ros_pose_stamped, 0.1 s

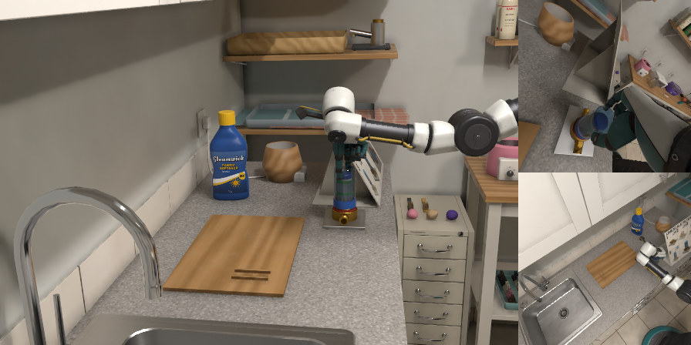R 583 -343 140, 1 -1 -100, -40 -92 0, 33, tips 17 14 124, 15 80 125, 6 45 63, -10 43 56, -22 41 51. Base. Camera 740 1132 603, 4 -95 -30, -100 -3 -4
pose: {position: {x: 0.5826, y: -0.3429, z: 0.1401}, orientation: {x: 0.979, y: -0.203, z: 0.005, w: 0.002}}
gripper: {position: 0.0333}
thumb: {thumb_x: 0.0174, thumb_y: 0.0140, thumb_z: 0.1244}
index: {index_x: 0.0154, index_y: 0.0797, index_z: 0.1254}
middle: {middle_x: 0.0064, middle_y: 0.0448, middle_z: 0.0630}
ring: {ring_x: -0.0101, ring_y: 0.0425, ring_z: 0.0561}
little: {little_x: -0.0217, little_y: 0.0415, little_z: 0.0509}
base: {forward: 0.0000, left: 0.0000, turn_left: 0.000}

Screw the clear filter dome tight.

pose: {position: {x: 0.5813, y: -0.3412, z: 0.1399}, orientation: {x: 0.972, y: -0.236, z: 0.001, w: -0.001}}
gripper: {position: 0.0339}
thumb: {thumb_x: 0.0174, thumb_y: 0.0120, thumb_z: 0.1244}
index: {index_x: 0.0154, index_y: 0.0817, index_z: 0.1254}
middle: {middle_x: 0.0064, middle_y: 0.0449, middle_z: 0.0630}
ring: {ring_x: -0.0106, ring_y: 0.0421, ring_z: 0.0566}
little: {little_x: -0.0213, little_y: 0.0415, little_z: 0.0509}
base: {forward: 0.0000, left: 0.0001, turn_left: 0.000}
